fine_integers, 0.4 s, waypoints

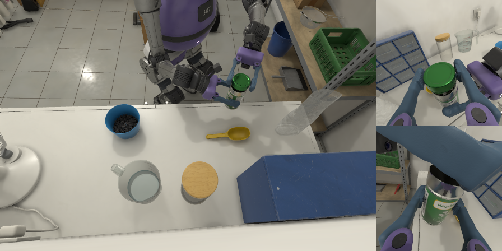R 562 -311 121, 84 49 -24, 50 -87 0, 54. L 562 -318 204, 37 -91 -21, -93 -38 0, 63. Camera 696 -781 742, -26 37 -89, 75 66 5
56243,-31119,12057,-21747,-5868,-17009,5372,56193,-31791,20411,16668,-11221,13524,6286

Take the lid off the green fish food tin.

56239,-31180,11998,-21731,-5814,-17067,4385,56204,-31791,21825,16686,-11197,13552,5357
